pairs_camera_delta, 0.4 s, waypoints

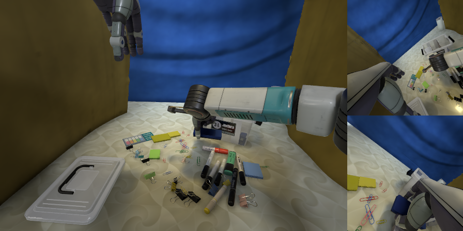R 104 59 639, 8 82 57, 34 -56 76, 18, tips 16 18 122, 15 71 123, 7 32 71, -8 28 66, -17 31 57. L -87 -127 324, 0 92 40, -8 40 -92, 93, tips 15 10 122, 21 -103 119, 4 -105 123, -13 -106 119, -28 -102 98. Camera 375, 0 -92 -40

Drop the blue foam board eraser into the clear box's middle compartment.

R: position x=-1 y=-16 z=-8 rotation rx=-0.1 ry=-1.9 rz=-1.9 grip=-15 thumb thumb_x=+1 thumb_y=+11 thumb_z=-2 index index_x=+1 index_y=-11 index_z=-2 middle middle_x=+0 middle_y=+0 middle_z=-1 ring ring_x=+0 ring_y=+1 ring_z=-2 little little_x=+1 little_y=+0 little_z=+1 | L: position x=+0 y=+0 z=+0
